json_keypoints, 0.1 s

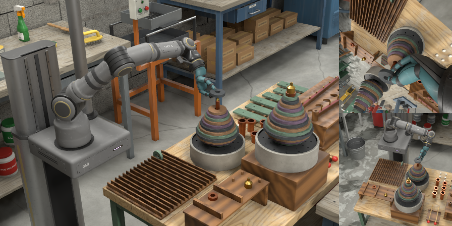R 432 378 270, 98 -20 -3, -3 0 -100, 6, tips 13 29 104, 19 47 105, 3 48 105. Base. Camera 1501 -949 1089, -62 63 -47, 73 68 -4
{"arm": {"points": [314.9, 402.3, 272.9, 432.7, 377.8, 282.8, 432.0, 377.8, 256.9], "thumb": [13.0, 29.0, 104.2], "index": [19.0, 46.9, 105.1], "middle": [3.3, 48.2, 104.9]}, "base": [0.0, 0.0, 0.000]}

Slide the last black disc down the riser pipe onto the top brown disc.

{"arm": {"points": [315.3, 402.7, 256.9, 432.9, 378.2, 265.3, 432.6, 378.2, 245.3], "thumb": [15.5, 46.0, 98.1], "index": [17.3, 35.7, 100.3], "middle": [3.6, 42.8, 102.5]}, "base": [0.1, -0.1, 0.000]}
